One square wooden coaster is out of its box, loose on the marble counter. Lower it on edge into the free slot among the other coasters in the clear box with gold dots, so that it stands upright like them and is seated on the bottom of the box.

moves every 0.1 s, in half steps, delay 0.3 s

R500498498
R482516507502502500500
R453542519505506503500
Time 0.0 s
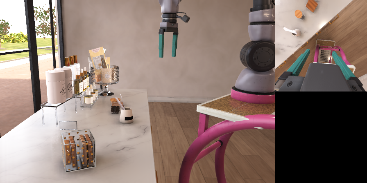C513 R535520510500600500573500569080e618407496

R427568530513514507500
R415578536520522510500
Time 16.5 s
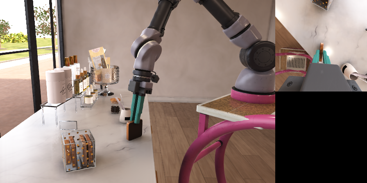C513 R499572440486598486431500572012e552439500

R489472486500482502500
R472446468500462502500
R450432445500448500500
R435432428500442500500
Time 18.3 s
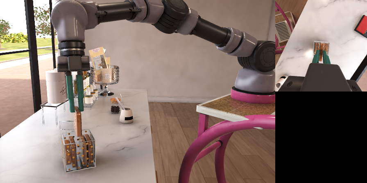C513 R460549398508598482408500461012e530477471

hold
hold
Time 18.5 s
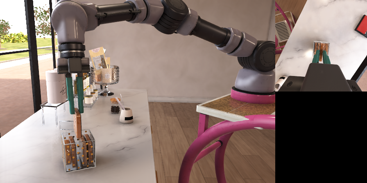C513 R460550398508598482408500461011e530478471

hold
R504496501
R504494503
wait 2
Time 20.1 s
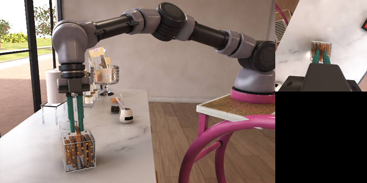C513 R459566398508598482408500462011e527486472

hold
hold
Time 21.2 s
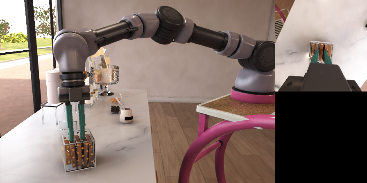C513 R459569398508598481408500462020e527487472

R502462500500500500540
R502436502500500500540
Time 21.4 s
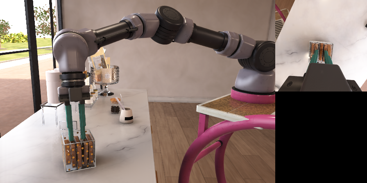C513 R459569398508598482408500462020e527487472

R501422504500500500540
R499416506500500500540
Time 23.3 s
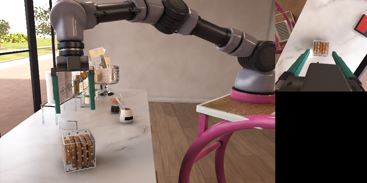C513 R459549399508598482408500462080e530478470

hold
hold
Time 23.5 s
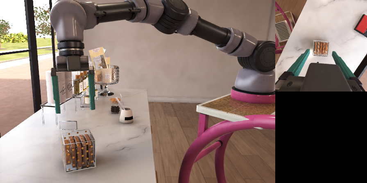C513 R459549399508598482408500462080e530478470

hold
hold
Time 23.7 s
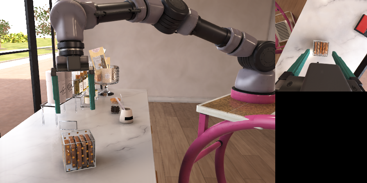C513 R459549399508598482408500462080e530478470

done
